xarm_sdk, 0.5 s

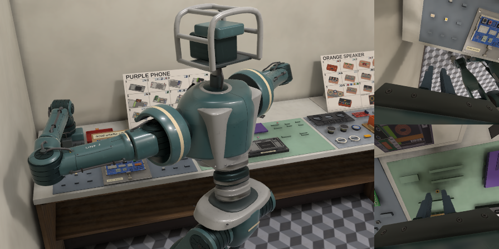R 322 -323 38, 1 1 -100, -44 -90 -1, 25. L 398 332 156, -1 0 -100, -50 -87 0, 18. Base. Camera -716 888 953, 61 -63 -48, -71 -70 1
right.set_servo_cartesian([321.6, -323.1, 38.1, -179.4, -0.3, -26.3])
right.set_gripper_position(191)
left.set_servo_cartesian([398.3, 331.9, 156.2, 179.7, 0.5, -29.7])
left.set_gripper_position(141)
base.move(0.0, 0.0, 0.0)

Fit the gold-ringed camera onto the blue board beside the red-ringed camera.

right.set_servo_cartesian([319.5, -324.2, 18.5, -179.4, -0.3, -25.9])
right.set_gripper_position(129)
base.move(0.2, 0.0, 0.0)
